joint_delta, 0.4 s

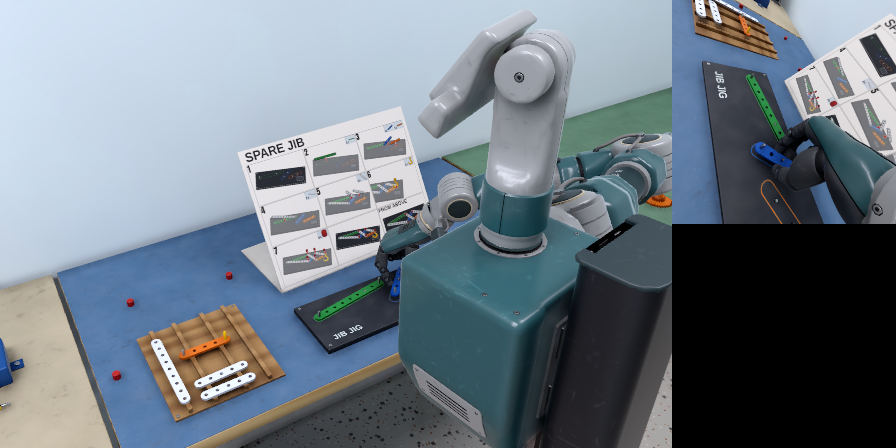R joints 60 81 -80 124 65 -41 16, 434 -228 833, -1 0 -100, 83 56 -1, 14, tips 15 32 124, 24 61 126, 6 61 125, -10 41 59, -21 41 54. Torso joints 645. Base. Camera -286 535 1615, 65 -54 -53, -65 -76 -2

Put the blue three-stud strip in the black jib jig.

R496499496491516516464486t501507498i499496499m500497499r500500500l500500500 B500500500
